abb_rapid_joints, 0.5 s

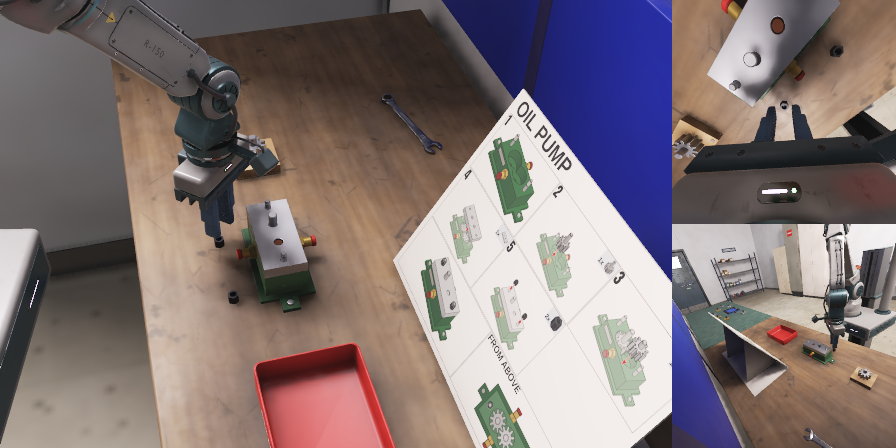R joints -3 25 31 121 -21 40 -102, 426 201 47, -1 -1 -100, -50 -87 1, 22. Torso joints 499. Camera 551 -626 830, 3 72 -69, 100 -4 1
MoveAbsJ [-2.6,25.1,31.4,120.8,-20.6,39.8,-102.3], vmax, fine, tool0;
g_MoveTo 22.3;
Set_torso [498.8];

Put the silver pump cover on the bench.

MoveAbsJ [-2.7,23.8,23.3,108.3,-12.5,50.5,-77.9], vmax, fine, tool0;
g_MoveTo 73.8;
